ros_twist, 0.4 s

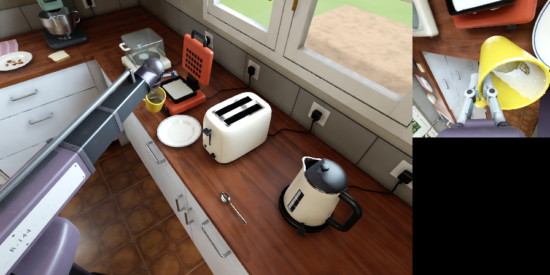R 112 819 174, -36 42 -84, 55 -63 -55, 3. Camera 508 31 815, -13 65 -75, 98 18 -1

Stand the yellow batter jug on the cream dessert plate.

twist: {linear: {x: 0.089, y: -0.084, z: -0.051}, angular: {x: -0.48, y: -0.42, z: -0.02}}
gripper: {position: 0.000}
